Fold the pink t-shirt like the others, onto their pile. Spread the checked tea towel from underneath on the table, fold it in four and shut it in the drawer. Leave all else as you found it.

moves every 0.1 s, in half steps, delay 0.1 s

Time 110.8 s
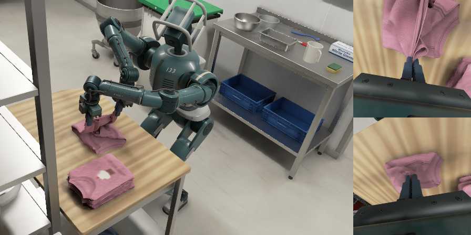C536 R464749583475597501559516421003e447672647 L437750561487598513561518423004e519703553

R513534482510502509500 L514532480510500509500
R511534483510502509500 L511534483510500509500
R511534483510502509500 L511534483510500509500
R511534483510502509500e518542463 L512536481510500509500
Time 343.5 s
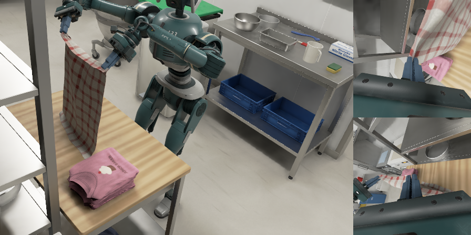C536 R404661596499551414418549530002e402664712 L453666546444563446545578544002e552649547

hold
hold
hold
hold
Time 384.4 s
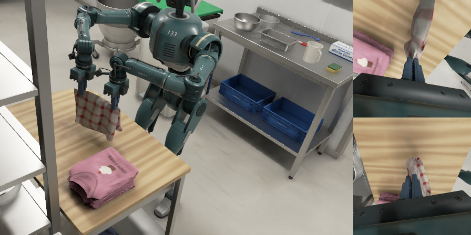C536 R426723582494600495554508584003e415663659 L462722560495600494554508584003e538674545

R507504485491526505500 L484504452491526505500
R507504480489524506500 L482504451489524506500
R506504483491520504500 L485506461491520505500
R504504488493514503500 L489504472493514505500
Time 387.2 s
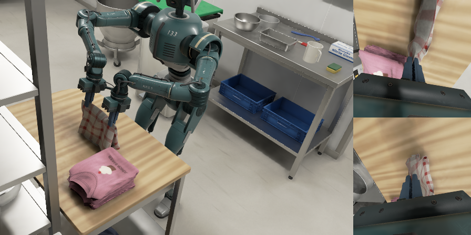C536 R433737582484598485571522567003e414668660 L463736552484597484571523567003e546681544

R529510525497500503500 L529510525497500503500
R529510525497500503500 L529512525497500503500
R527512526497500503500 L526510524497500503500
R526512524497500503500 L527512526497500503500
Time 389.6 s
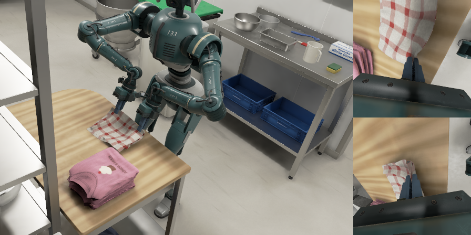C536 R462763610468590470565544562003e417684655 L492762580469590470565544563003e564698547

R517528517497500503500 L517528517497502503500
R514522514497500503500 L514524514497500503500
R510516509 L511518511
R506510504 L506508504498500501500
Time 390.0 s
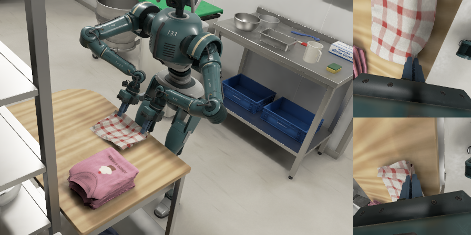C536 R466769613466589468564546561003e420688654 L495768583467589468564546562003e565701549

R503504501 L503504501
L500500500
hold
hold
R500502500497500503500 L503502503500500500512
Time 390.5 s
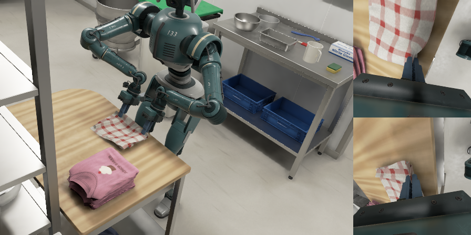C536 R466770614466589468564546561003e420689654 L496768583466588467564547561003e565702549

R500502500494500507500 L507502506502500499526
R500502500492500507500 L513502512505500496500
R500502500494500507500 L518500514506500493514e499494498
R500504500496500506500 L521498516507500491500e500490496
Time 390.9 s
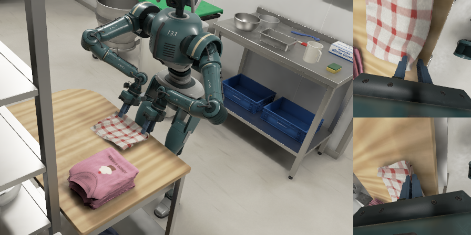C536 R466770614462585464562552559003e421690652 L498769585469590470565544562030e566702549

R500502500495500504500 L520492514509500490500
R500502500497500503500 L514488508511500489500
R501502502499500503500 L508482499509500490503
L505478496508500493500
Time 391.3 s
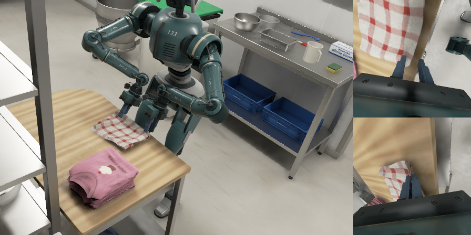C536 R466770614460584462560555558003e422691652 L501766587475594476568534565033e567698548

R498500501498500501500 L505476496506500493500
L503476497504500494500
L505476496503500497500
L504476494503500497500
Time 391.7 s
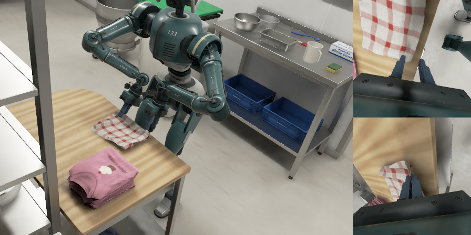C536 R466770614460583461560556557003e422691652 L502761586479596479569530566033e568695547

L505478496503500497503
L502482495
L501486497
hold
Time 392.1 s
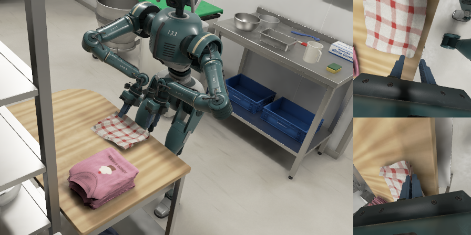C536 R466770614460583461560556557003e422691652 L503757585480596481569528566036e569692546

L500498500
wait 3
R497502499 B499500500
B498501500
R495500498 B497501500
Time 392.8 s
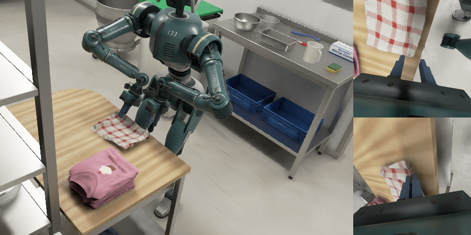C536 R466770614460583461560556557003e422691652 L503757585480596481569528566036e570692546

R493500498 B497502500
R490502497 B496502500
R489502498 B495503500
R488500496 B494503500
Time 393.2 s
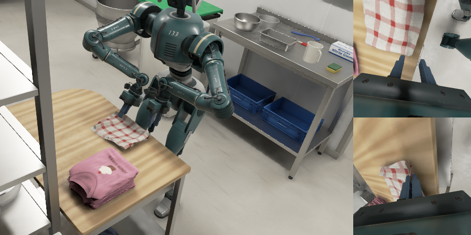C536 R466770614460583461560556557003e423690654 L505757586480596481569528566036e572692547

R486500497 B493504500
R483500494e495490504 B492504500
R483500494e493488505 B492504499
R481500494e492490507 B491504499
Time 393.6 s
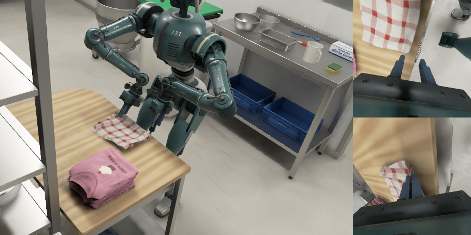C536 R466770614460583462560556557003e425688656 L508757587480596481569528566036e575692548

R478502493e491494510 B490505500
R478500493e491492510 B490505500
R476500492e491490510 B489506500
R474502493 B488506500
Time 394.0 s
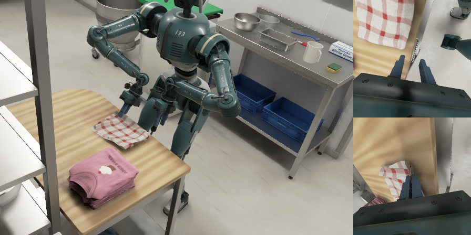C536 R466770614460583462560556557003e427686659 L513757588480596481569528566036e579692549

R474500493 B488506500
R474500493 B488506499
R470500490 B487507499
R470500490 B486507500
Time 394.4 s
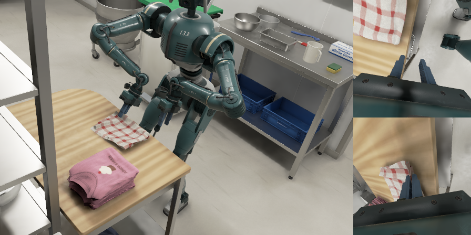C536 R466770614460583462560555557003e431685664 L518757590480596481570528566036e585692551

R470500490 B486507500
R469500490 B485507500
R467500491 B485508499
R469500490 B485508500
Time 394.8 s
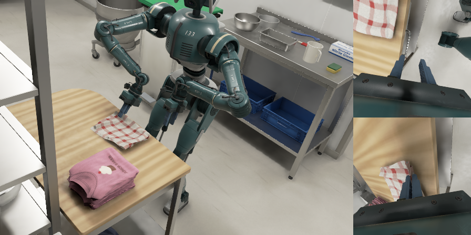C536 R466770614460583462560555557003e435683669 L525757592480596481570528566036e591692553

R467500491 B485508500
R466500489e493486509 B484508500
R466500489 B484508499
R466500489 B484508499
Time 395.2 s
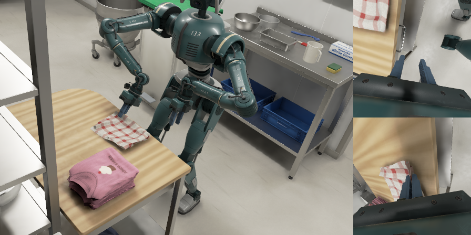C536 R466770614460583462560556557003e441680674 L532757595480596481570528566036e598692555

R464500490 B484508500
R466500489498498501500 B484508500
R466500489 B484508500
R466498489 B485508499
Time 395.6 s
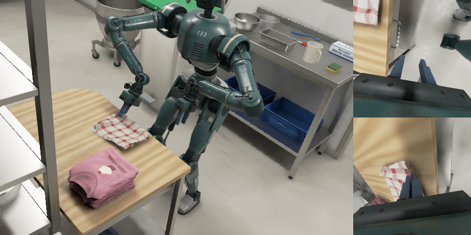C536 R466770614460583461560556557003e446679679 L540757597480596481570528566036e606692557

R467500491 B485508499
R466500489 B484508499
R469500490e499490503 B484508500
R469498490 B485508500
